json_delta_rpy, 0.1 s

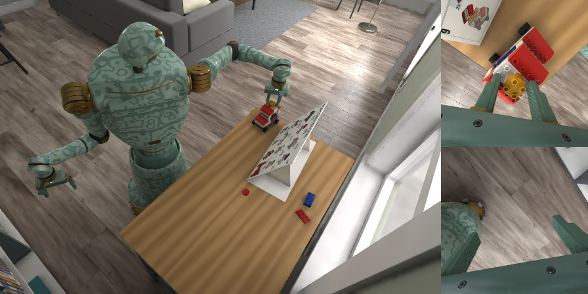R 194 -472 635, 1 0 -100, 5 -100 0, 110. L 164 620 882, 0 0 -100, -54 -84 0, 41. Base. Camera 996 -23 1741, -58 26 -78, 34 94 6

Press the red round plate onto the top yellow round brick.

{"left": {"position": {"x": 0.1, "y": 0.1, "z": 6.3}}}
